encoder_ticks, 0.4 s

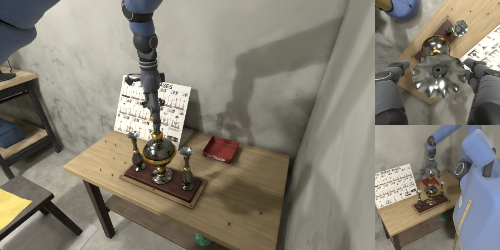R joints 32 130 -61 133 -50 8 130, 272 -701 1094, 4 -2 -100, 92 -39 4, 129, tips 0 -77 177, 15 74 178, -15 75 178. Torso joints 808. Base. Camera -375 -378 1493, 67 -50 -54, -61 -79 -2
2408,3523,1350,3564,1477,2138,3525,129,0,-77,177,15,74,178,-15,75,178,808,0,0,2048

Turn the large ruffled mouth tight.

2388,3540,1353,3553,1506,2175,3021,105,0,-67,177,15,62,178,-15,58,178,808,0,0,2048
